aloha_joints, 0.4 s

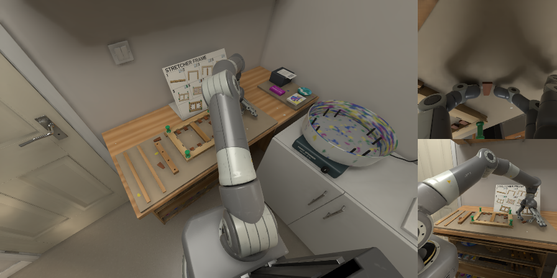R joints 5 58 -35 61 -9 102 50, 637 -260 26, -29 4 -96, -44 -89 10, 24, tips 0 -25 158, 30 122 159, 0 22 160, -30 124 157. Torso joints 707. Camera 12 130 690, 59 -22 -78, -35 -94 0
[0.094, 1.005, -0.606, 1.057, -0.164, 1.783, 0.865, 0.16, 0.000, -0.025, 0.158, 0.030, 0.122, 0.159, 0.000, 0.022, 0.160, -0.030, 0.124, 0.157, 0.707]

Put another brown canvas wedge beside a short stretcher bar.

[0.094, 1.006, -0.604, 1.061, -0.159, 1.774, 0.865, 0.11, 0.000, -0.021, 0.158, 0.030, 0.124, 0.157, 0.000, 0.018, 0.160, -0.030, 0.124, 0.157, 0.707]
